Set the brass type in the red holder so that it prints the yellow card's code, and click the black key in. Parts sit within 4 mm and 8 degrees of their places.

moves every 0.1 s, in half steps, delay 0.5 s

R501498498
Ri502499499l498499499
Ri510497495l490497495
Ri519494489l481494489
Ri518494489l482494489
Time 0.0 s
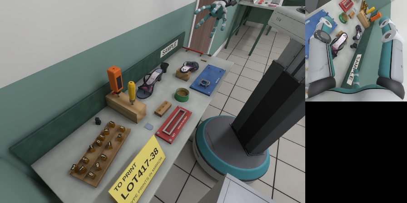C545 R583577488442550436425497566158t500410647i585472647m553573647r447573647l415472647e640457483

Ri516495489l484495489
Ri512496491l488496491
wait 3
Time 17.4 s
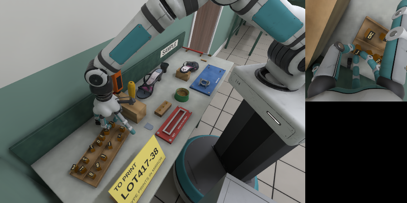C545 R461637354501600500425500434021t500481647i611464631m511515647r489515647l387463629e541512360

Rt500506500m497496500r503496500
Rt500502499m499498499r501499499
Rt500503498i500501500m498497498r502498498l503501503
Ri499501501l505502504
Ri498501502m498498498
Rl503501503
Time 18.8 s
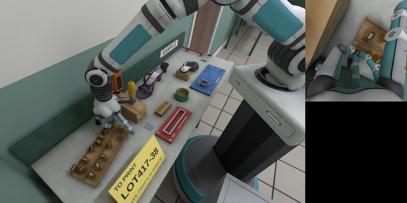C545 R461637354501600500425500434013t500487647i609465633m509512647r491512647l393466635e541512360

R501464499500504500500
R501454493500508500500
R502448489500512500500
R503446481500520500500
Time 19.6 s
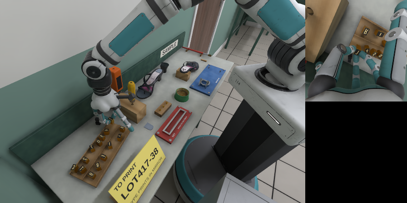C545 R461628353500600500422500438013t500487647i609465633m509512647r491512647l393465634e544507360

R502482456500548500500
R503490455499548501500
R503494455499548501500
R505496459500548500500
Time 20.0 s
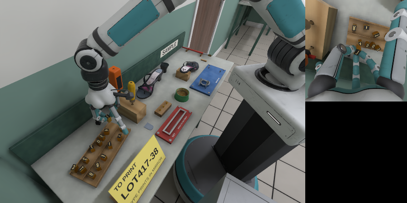C545 R461617346500600500410500457013t500487647i609465633m509512647r491512647l393465634e548502358

R508498461499548499500
R511498467499550499500
R516498474500550500500
R522498482500548500500
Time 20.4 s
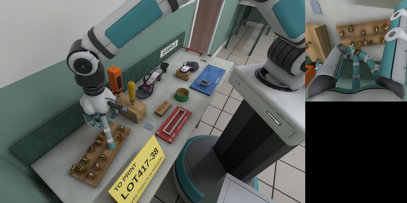C545 R462614336500600500400500493013t500487647i609465633m509512647r491512647l393465634e549501354

R528496490499548501500
R532496497499548501500
R539498505500548500500
R540498509500550500500
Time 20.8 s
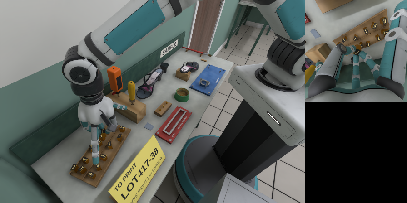C545 R463614327501600500405501531013t500487647i609465633m509512647r491512647l393465634e549502350

R540498512500550500500
R542498513500548500500
R542498513500548500500
R543498515499548499500
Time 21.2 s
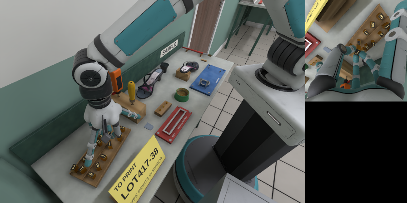C545 R470614325500600500423500563013t500487647i609465633m509512647r491512647l393465634e553498349

R546498517500548497500
R551496524501548499500
R556496531500548500500
R560498541500550500500
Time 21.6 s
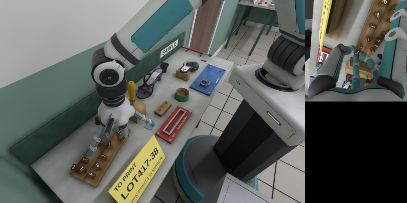C545 R479614327500600500452500588013t500487647i609465633m509512647r491512647l393465634e558493350

R565498547500550500500
R571498556500548500500
R577500561501548499500
R579508565501548499500
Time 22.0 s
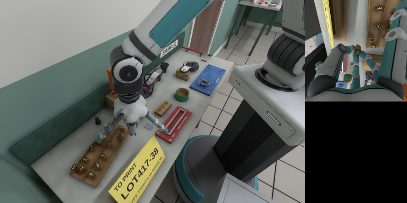C545 R489614331501600500488500599013t500487647i609465633m509512647r491512647l393465634e564487352

R579516568500548500500
R579524568500548500500
R580534566501548499500
R577542564501546499500t500503498i499500500r502499499l499500499
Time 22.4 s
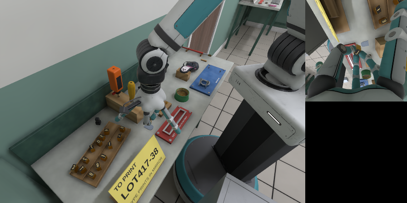C545 R504614342500600500526500597013t500487647i609465633m509512647r491512647l393465634e573480357

R570544560500542500500
R561542552500536500500
R551536543503528500500i497501502
R539528532503522500500
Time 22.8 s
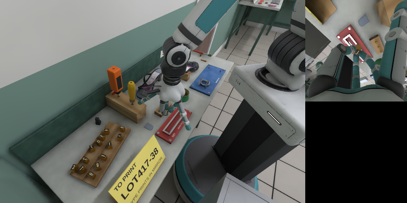C545 R522619357500600499560500580013t500487647i609465633m509512647r491512647l393465634e582475363

R527520521501516499500
R516510512500508500500
R507502507500504500500
R504500504
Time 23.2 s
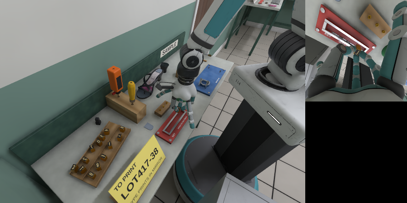C545 R536629369500600499581500558013t500487646i607465634m509513647r492512647l394466636e583475367

hold
hold
hold
hold
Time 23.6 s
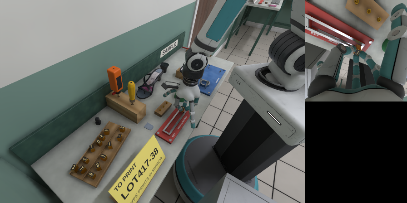C545 R541633373500600500587500550013t500487646i605466636m509513647r492512647l395466636e581476370

hold
R501498501501500501500
R500498500502500504500
R500500500503500505500
R500500500504502504500
R501504501
R501508501
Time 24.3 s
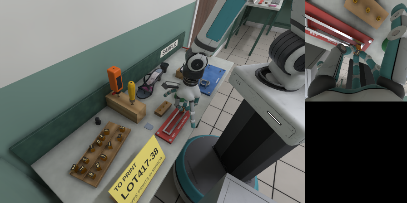C545 R541633373501600500587499549013t500487646i604466636m509513647r492512647l395466636e580476370

R501510501
R501512501
R501512501
R500508503t500502499m497497498
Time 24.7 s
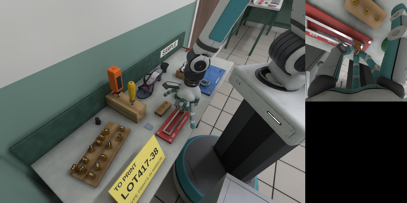C545 R541633373498600503587501548013t500487646i604466636m509513647r492512647l395466636e581476369

R502504504
hold
hold
hold
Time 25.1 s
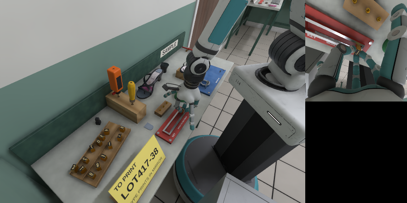C545 R541636373498600503588501548013t500487646i604466636m509513647r492512647l395466636e578477369

Rt500501500m499498499r501499500l499499499
Rt500501500m500500501r500499500l499500500
R501500501t500499500m500501500r500501500
Rm500501500r499501500
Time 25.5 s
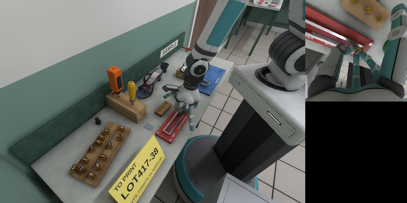C545 R541637374498600503588501548013t500487647i604466636m509513647r492512647l395466636e576478369

Rt500499499m501501499l500500501
Rt500498500r499502500l500499500
Rt500495500i501500500m503504500r497504500l501500501
Rt500494500i504499497m503504500l497499497
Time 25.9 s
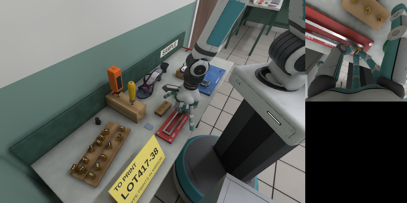C545 R541637373498600503588501548014t500486647i604466636m509513647r491512647l395466636e576478369

Ri506498495m502503500l495498495
Ri506498495l496499496
hold
Ri503499498
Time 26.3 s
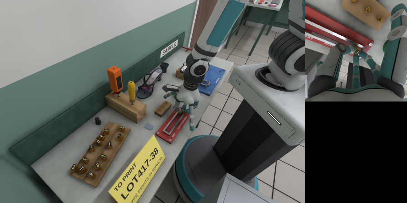C545 R541637374498600503588501548016t500485646i604466636m510514647r490513647l394466635e576478369

R501496501
R501492501
R500478500i501499499
R499458499500496500500
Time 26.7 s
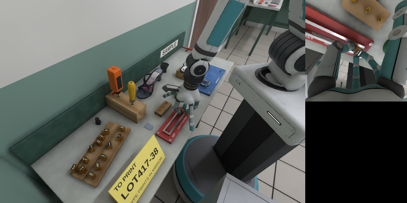C545 R541637374498600503588501548026t500479646i610465632m512517647r488517647l394465635e576478369

R494436495500488500500
R484416488500478500500i501500499
R468408479499464501500
R452412470497448500500
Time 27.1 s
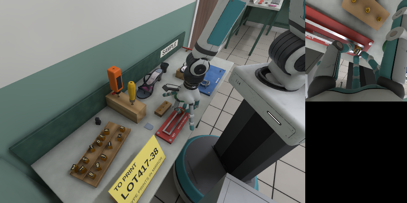C545 R542636374498600503588501548026t500479646i611464631m512517647r488517647l395466636e577478369

R440428462499434499500
R434448457500426500500
R432470456500424500500
R432488456500424500500
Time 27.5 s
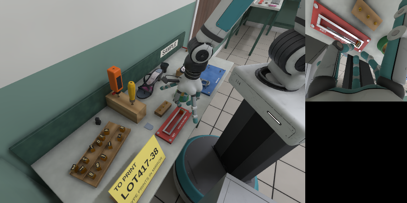C545 R538620371497600503580501559026t500479646i613463629m512517647r488517647l395466636e592472368

R431498457497424500500
R432500456497424500500
R434498457499424501500
R434498457499422501500
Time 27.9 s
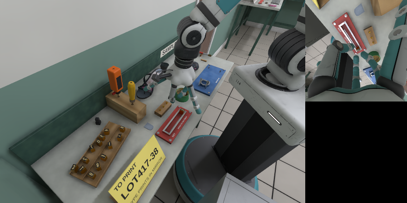C545 R525606362496600501540501592026t500479646i613464629m512517647r488517647l395466636e599470366

R436498461497422503500
R438500464497424503500
R441498466499424501500
R443498471500424503500
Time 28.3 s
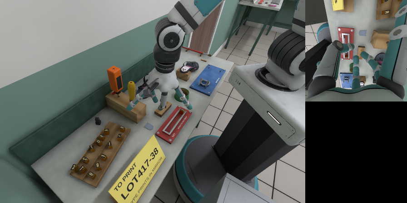C545 R509605352497600498482502598026t500479646i613464629m512517647r488517647l395466636e587474363

R445498475500424503500
R446498476499422501500
R446498476499422501500
R446500473499424501500
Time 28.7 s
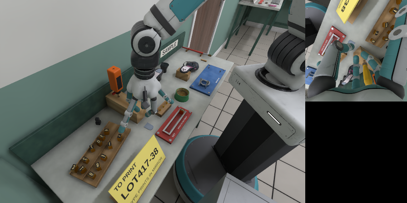C545 R495606343498600496430502571026t500479646i613464629m512517647r488517647l395466636e576479360

R446498473499424504500
R446498476499422504500
R449498479500422503500
R451500483500424503500
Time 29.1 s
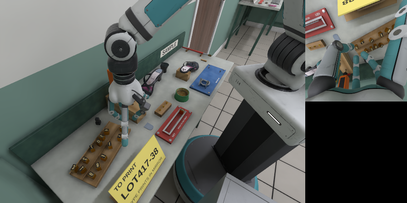C545 R482605336500600495402501519026t500479646i613464629m512517647r488517647l395466636e566485357

R454498486500424503500
R457498488500424503500
R457498491500424503500
R460498494500422503500
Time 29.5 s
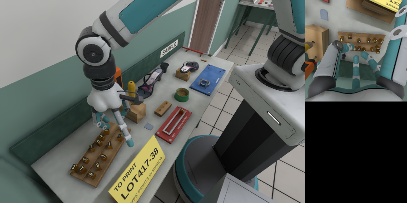C545 R470605330502600495408500461026t500479646i613464629m512517647r488517647l395466636e557493353

R464504495500422503500
R472514499500424503500
R480532504500424503500
R491554510500424503500
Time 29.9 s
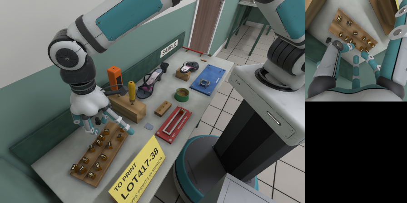C545 R459606327503600497445499416026t500479646i613464629m512517647r488517647l395466636e550501351

R502570515500426503500
R511580518500428503500
R512574516500438503500
R509558514500452503500
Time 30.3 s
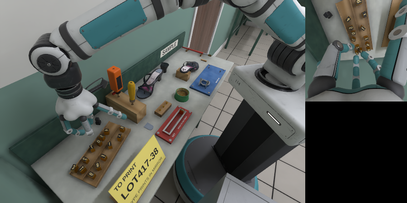C545 R451608326502600499502499400026t500479646i613464629m512517647r488517647l395466636e544510349

R508536509499468501500
R506516505499484501500
R502504504
hold
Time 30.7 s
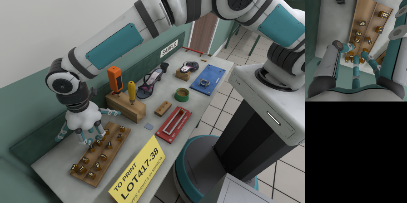C545 R452625329501600500555499417026t500479646i613464629m512517647r488517647l395466636e541516349

R501498501500500500500
R501496501
hold
hold
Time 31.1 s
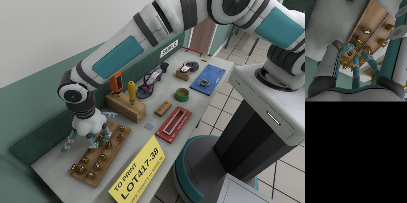C545 R453632330500600500571500430026t500479646i613464629m512517647r488517647l395466636e539518349

hold
R501500501t500499500r499501500
R503504500
R503510500
R503514500500502500500
R503518500
R503518503
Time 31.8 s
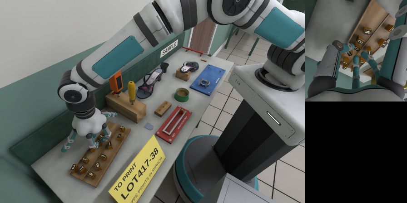C545 R453632330500600500571500430026t500479646i613464629m512517647r488517647l395466636e539518349

R503512503
R501504501
R501500501
hold
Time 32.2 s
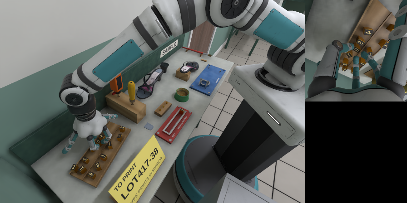C545 R453635330500600500571500429028t500478647i613464629m512517647r487518647l395466636e539519349

hold
Rt500503500m498497500r503496499l492497493
Rt500505500m497496500r504495499
Rt500505500m497496500
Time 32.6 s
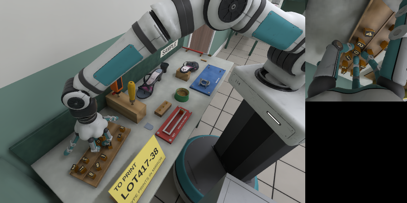C545 R453637330500600500571500429028t500478647i613464629m512517647r487518647l395466636e538521349

Rt500505500m497495500r503496500l497499497
Rt500500499m500499500r503496500
Rt500499499
Rt500503498m498497498r500499499
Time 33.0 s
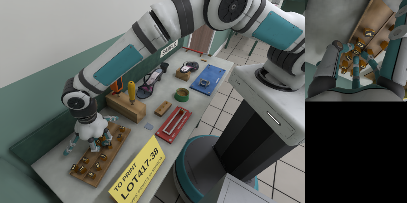C545 R453637330500600500571500429025t500479647i613464629m512516647r488516647l392465634e538521349

Rt500505499i497501503m497496498r500500499l503501502
Ri496501504l504502504
Rl506502505
R500498503r501499499
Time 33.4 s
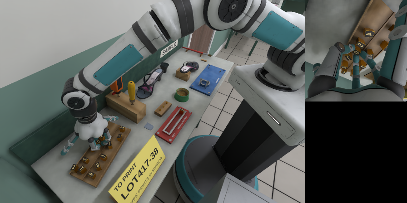C545 R453637330500600500571500429018t500482647i613464629m510514648r491512647l388463630e538521349

hold
Ri499500501l502501502
hold
hold
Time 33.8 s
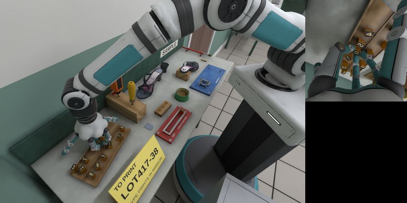C545 R453637330500600500571500429017t500483647i610464632m510514647r491512646l390464632e538521349

R503496503
R503490503
R501482501
R501470501
R504458498
R508450497
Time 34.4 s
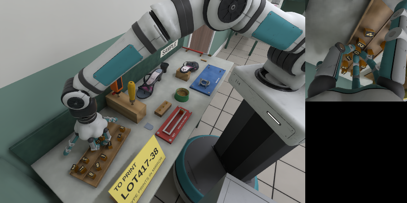C545 R453637330500600500571500429016t500483647i608465633m510514647r491512646l395466636e538521349

R514444496500502500500
R520444496
R525446496500502500500
R534454498500504500500
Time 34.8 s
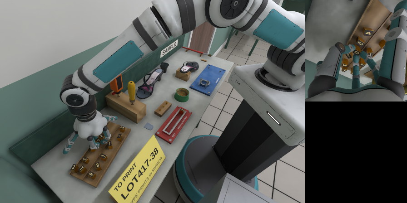C545 R453634330500600500571500429016t500483647i608465633m510514648r491511646l395466636e539519349

R543466500500504500500
R548478506499504499500
R555486514499504499500
R559492521500504500500
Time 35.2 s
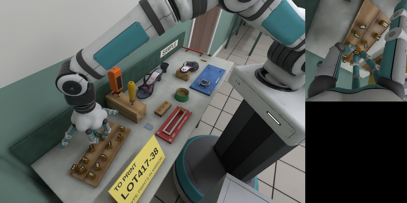C545 R456622329500600500570500429016t500483647i608465633m510514648r491511646l395466636e543511349

R564496525500504500500
R568498529501504499500
R570498533501504499500
R568498534500506500500
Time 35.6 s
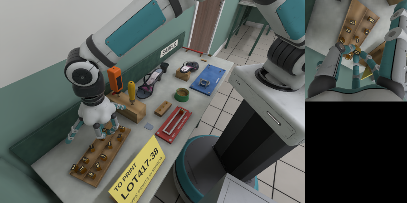C545 R464615328500600500568500427016t500483647i608465633m510514648r491511646l395466636e550501350

R568498534
R571498534499504499500
R573498536499504499500m498495498r501500500l500499499
R573502538501504499500
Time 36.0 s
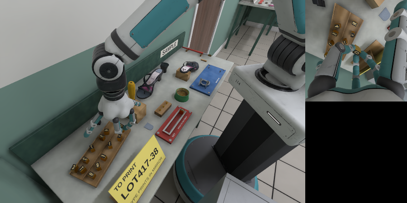C545 R478614333500600500566500424016t500483647i608465633m510514648r491511646l395466636e559492353

R576510544501504499500l501500500
R579522549500506500500
R584532553
R585540558501504499500
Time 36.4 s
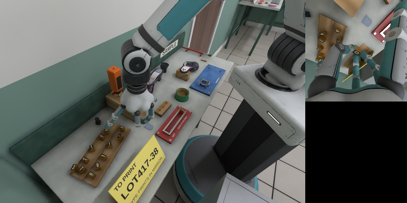C545 R494614341500600500563500422016t500483647i608465633m510514648r491511646l395466636e568484357

R583544561501504499500
R575544557500504500500
R565540550
R552532541
